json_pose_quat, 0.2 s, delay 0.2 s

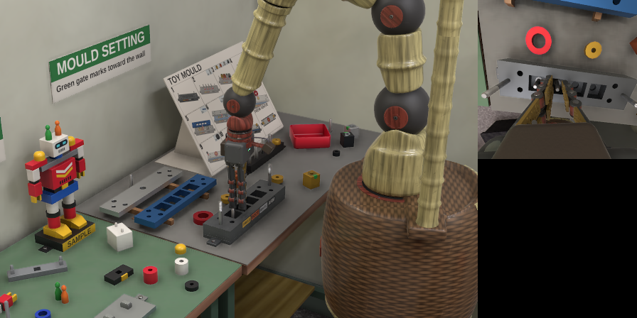R 424 -117 62, 0 -1 -100, -19 -98 1, 18. Base. Camera 149 1698 1017, 14 -90 -42, -99 -15 0
{"arm": {"position": [0.424, -0.117, 0.062], "rotation": [0.005, 0.995, -0.097, -0.001], "gripper": 0.018}, "base": [0.000, 0.000, 0.000]}

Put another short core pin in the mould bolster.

{"arm": {"position": [0.443, -0.124, 0.095], "rotation": [0.005, 0.995, -0.099, -0.001]}}
